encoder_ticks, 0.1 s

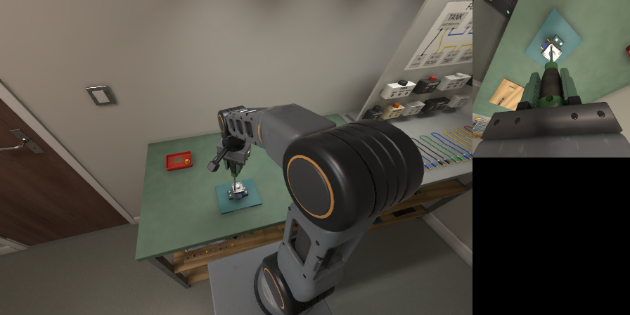R joints -8 1 119 0 60 -133, 409 48 238, 0 0 -100, 63 78 0, 31. Torso joints 567. Base. Head -15 47. Camera 17 146 714, 66 -18 -73, -26 -97 0
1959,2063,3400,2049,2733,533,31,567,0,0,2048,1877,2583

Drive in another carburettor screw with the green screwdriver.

1960,2061,3401,2047,2733,220,24,567,0,0,2048,1877,2583
